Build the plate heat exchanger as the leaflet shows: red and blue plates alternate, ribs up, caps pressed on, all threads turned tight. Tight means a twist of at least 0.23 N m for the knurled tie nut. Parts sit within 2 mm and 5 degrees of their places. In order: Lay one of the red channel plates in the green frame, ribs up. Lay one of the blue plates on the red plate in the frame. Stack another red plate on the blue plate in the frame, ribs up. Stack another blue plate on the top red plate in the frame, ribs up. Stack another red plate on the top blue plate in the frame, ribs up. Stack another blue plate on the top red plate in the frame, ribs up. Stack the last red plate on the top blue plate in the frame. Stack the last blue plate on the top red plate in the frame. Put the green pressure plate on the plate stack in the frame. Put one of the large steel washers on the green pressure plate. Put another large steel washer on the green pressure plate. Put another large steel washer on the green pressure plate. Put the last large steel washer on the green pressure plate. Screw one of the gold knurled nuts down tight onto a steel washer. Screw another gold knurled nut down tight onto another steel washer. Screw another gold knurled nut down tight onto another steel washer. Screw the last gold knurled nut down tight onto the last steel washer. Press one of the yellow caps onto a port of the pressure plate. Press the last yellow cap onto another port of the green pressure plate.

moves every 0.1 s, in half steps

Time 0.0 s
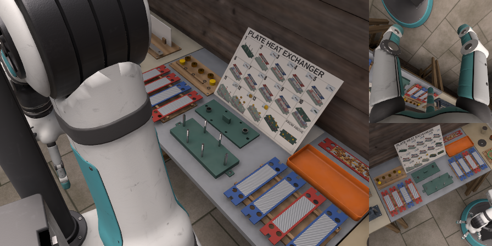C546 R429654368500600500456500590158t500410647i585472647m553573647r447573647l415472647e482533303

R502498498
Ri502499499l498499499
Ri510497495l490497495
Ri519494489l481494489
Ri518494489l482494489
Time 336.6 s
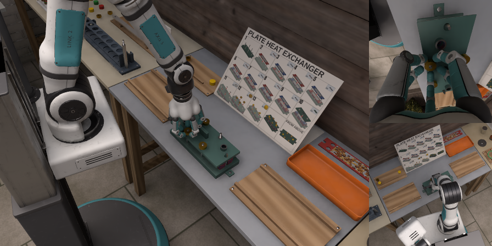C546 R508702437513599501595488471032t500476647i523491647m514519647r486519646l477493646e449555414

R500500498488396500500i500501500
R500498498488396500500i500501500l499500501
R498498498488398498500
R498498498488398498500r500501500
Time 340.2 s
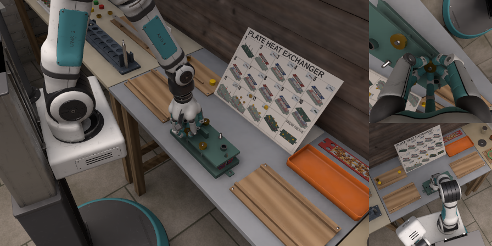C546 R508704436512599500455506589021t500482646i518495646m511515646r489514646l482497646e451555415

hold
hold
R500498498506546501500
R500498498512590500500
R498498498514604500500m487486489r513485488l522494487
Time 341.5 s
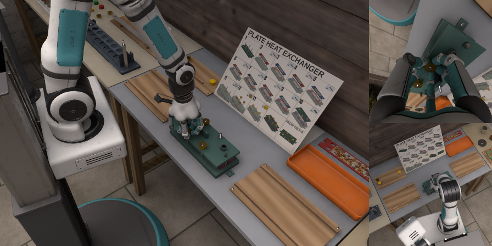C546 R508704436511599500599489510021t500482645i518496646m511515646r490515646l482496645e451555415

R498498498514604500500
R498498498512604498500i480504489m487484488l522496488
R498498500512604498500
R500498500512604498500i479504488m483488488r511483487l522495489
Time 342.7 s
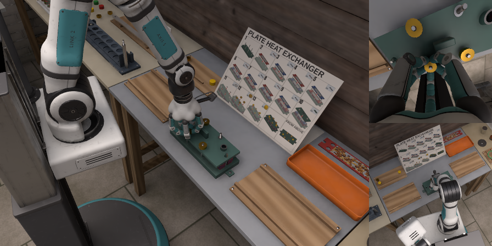C546 R508704436511599500436508424020t500481646i516489646m511514646r490514645l483494645e451555415

R500498498502522498500i484515488r510485490l521494489
hold
Ri484516488
R500496500500498500500t500511494i486508491m489490492r509489492l515500492
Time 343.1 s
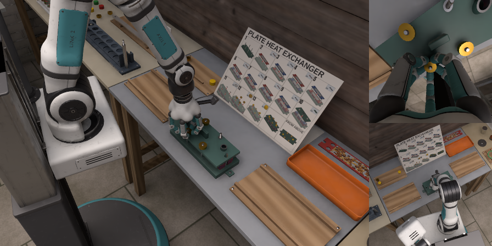C546 R508704436512599500429508430020t500481646i516490647m510514646r489513645l483493646e451555415

R500492500500490498500t500504499i495504498m496496498r503496498l506499498
R500488498501474496500t500499500i500499500m501500500r501500500l500501500
R500488498496444497500i501499500r501500500l500499500
R500492500490414498500t500499499m501500499r501501499l500500499
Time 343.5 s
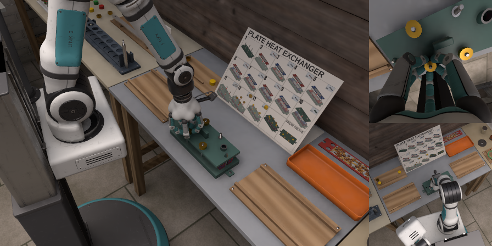C546 R508703436513599501447508416025t500479647i518490647m511516647r487515646l481493646e449555414

R500496498488402498500i501499499l499500499
R500498498488400498500t500497500i503499500m502500499r500502499l497500500
R498500498488400498500t500496500i504499499m503501499r499503499l496499499
R500500498488400498500i503499500r499503499
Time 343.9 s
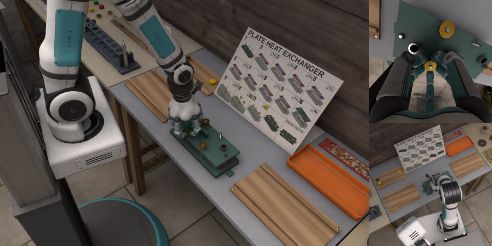C546 R508702437513599502519499402028t500477646i520489647m513517646r487517645l479492646e449555414

R500498498486400498500m501502500r499503499l499500500
R498498498486400498500i503501501m501502501r499501501l499500501
R498500498488400500500i503502500r499501502l499500501
R500500498488400500500i502503500m501502501r499501502
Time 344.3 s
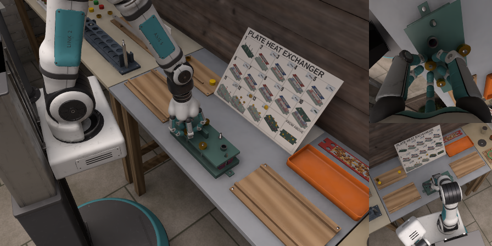C546 R508702436513599502582490443033t500475646i523489647m514519646r485519646l477492646e449555414

R500498498486398498500i501502500l499500501
R500498498486398498500i501502500
R498500498488400498500
R498500498488400498500r500501500
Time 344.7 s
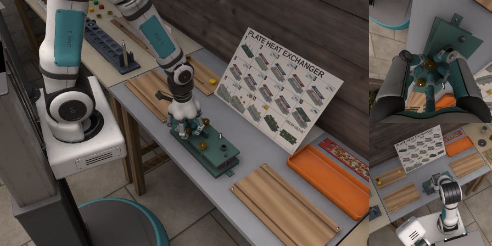C546 R508702436513599502598487517034t500475646i524492647m515520647r485520646l476492647e449555414

R498498498486400498500
R500498500486400498500
R500498500486400500500
R500500498488404500500t500501500i498501500m499499500r501500500l502501499
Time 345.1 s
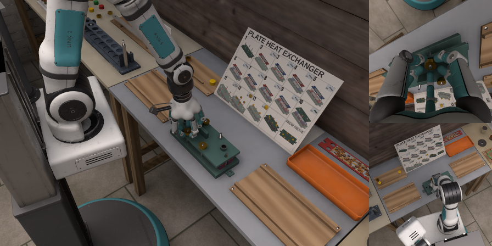C546 R508702437513599501558491581034t500475646i524492647m515520647r485520646l476492647e449555414

R500506498492428499500t500504500i495502500m497496500r503497500l505502499
R500508498494454499500l505502500
R498506498496478499500t500504500i495501500m497496500r502497500l504502500
Rt500504500i495501500m497496500r502496500l504502500
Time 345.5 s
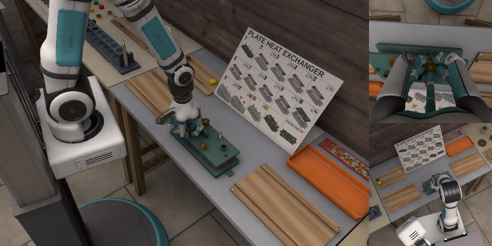C546 R508704437513599501522496597026t500479646i520494647m513517647r488518646l480493647e450555415

Rt500504500i495501500m497496500r502496500l500501500
R500498498500500500500t500499500i500500499m500500499r503496500
R500500498502506500500t500504498i493502496m496494496r503496497l507502496
R500500498506542501500t500509495i486504492m491488492r507490493l516505492
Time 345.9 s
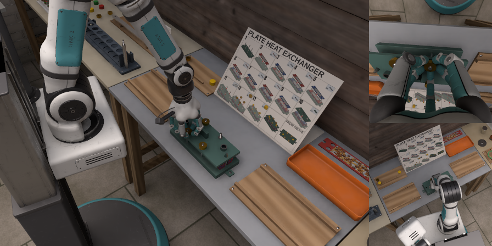C546 R508704437513599502524495597024t500480647i519494647m512516647r489516647l480494647e450555415

R500500498510582502500t500512494i483505491m489486491r508488491l517505491
R500500498514600502500i485506491m488487491
R498498498514604500500t500512494i484508491m486487490r507486492l517503491
R498498500514604500500t500513493i482509489m484486488r507484490l519502490
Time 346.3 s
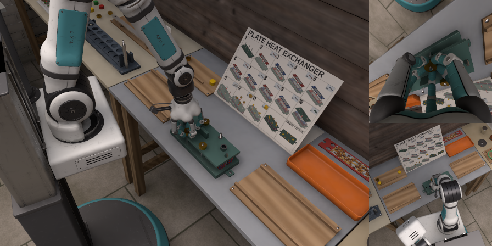C546 R508704436513599501580489559022t500481646i516492646m514514647r494518646l481498646e450555415

R500498498514604502500t500514492i482511488m482485487r503480489l521499489
R502498498512584502500i485514489r503478488l523496488
R500498498508556501500i485515489m481487487r502478489l522494489
R500498498506540501500i486516489r501477489l523493489
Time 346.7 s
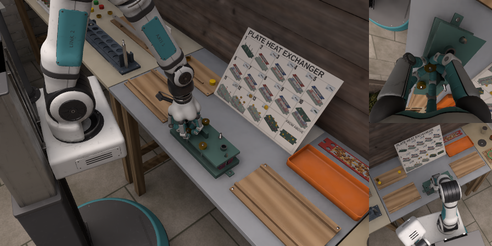C546 R508704437512599501599487501021t500482646i514490646m514512646r494518645l481499646e451555415

R500498498500494500500i486517489m480488487r500477489l523492489
Ri486518488r499476488
hold
hold
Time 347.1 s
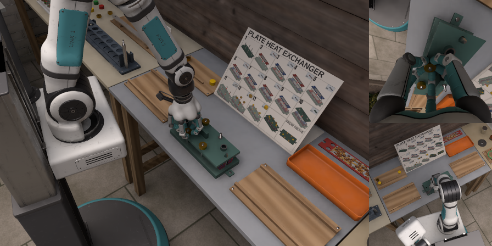C546 R508704437512599501599488504021t500482646i515492646m512513646r492517646l482495646e451555415

Ri486518489r501477488
R499498496502508498500
R499498496506542499500m482487488r500476488
R499498496510580500500
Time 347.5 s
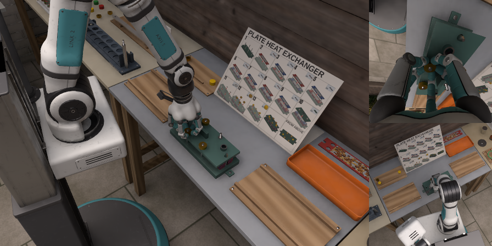C546 R508704437513599501599488492021t500482646i516493646m511514646r492517646l482494646e451555415

R499498496512598502500
R497498495514604502500
R497498495514604500500
R497498495514596500500i485516488l523499487
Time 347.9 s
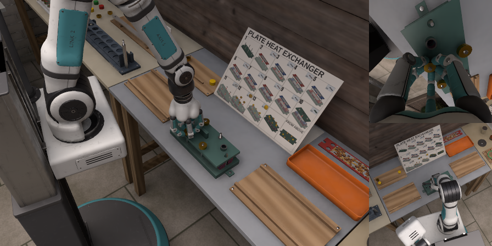C546 R508704437513599501567492426020t500481646i517495646m510514647r491516646l482493647e451555415

R497498495510562502500
R497498495504524501500
hold
Rm485487487l523500487
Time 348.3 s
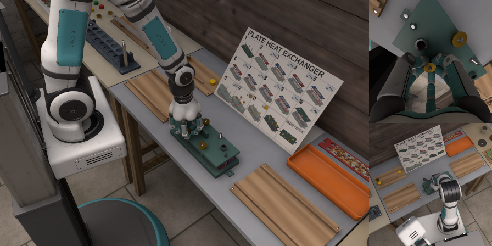C546 R508704436512599501546495411020t500481646i517495647m510514647r491516645l482493646e451555415

R496498497502510500500
R496498497506548499500
R494498497512586500500
R496498497514604500500
